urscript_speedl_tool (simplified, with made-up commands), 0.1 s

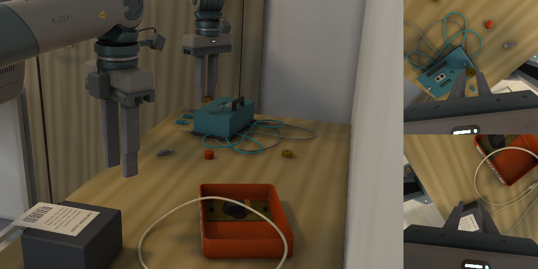R -128 324 749, -1 100 0, 67 1 -74, 42. L 17 350 1276, -1 100 0, -80 -1 -60, 25. Base. Camera 466, 1 34 94, 100 -2 0

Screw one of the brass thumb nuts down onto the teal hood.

right: speedl(in_tool([0.000, 0.000, 0.000, 0.00, 0.00, 0.00]), a=5)
right: rq_move(172)
left: speedl(in_tool([-0.003, -0.036, -0.005, 0.02, -0.03, -1.17]), a=5)
left: rq_move(218)
set_base([0.000, 0.000, 0.00])
